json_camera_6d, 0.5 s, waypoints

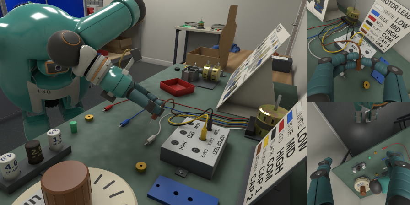R -358 -263 512, -5 90 44, 84 -20 50, 126, tips 0 -75 146, 12 74 147, -12 74 147. L 17 20 485, 81 53 25, 18 18 -97, 4, tips 0 12 129, 12 -7 131, -12 -11 131. Base. Camera 338, 5 -90 -44
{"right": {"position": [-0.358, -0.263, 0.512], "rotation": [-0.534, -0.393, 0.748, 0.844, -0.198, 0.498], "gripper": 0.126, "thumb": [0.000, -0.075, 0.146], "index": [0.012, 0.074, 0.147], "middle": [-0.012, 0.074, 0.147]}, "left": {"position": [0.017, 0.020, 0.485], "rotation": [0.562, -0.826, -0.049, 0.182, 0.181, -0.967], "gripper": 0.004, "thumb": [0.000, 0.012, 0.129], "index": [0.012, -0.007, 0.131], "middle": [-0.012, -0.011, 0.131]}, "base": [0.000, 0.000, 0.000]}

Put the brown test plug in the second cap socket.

{"right": {"position": [-0.359, -0.263, 0.512], "rotation": [-0.534, -0.394, 0.748, 0.844, -0.199, 0.498], "gripper": 0.126, "thumb": [0.000, -0.075, 0.146], "index": [0.012, 0.074, 0.147], "middle": [-0.012, 0.074, 0.147]}, "left": {"position": [0.071, 0.035, 0.456], "rotation": [0.190, -0.909, -0.370, -0.202, 0.333, -0.921], "gripper": 0.000, "thumb": [0.000, -0.002, 0.120], "index": [0.012, 0.005, 0.123], "middle": [-0.012, 0.002, 0.123]}, "base": [0.000, 0.000, 0.000]}
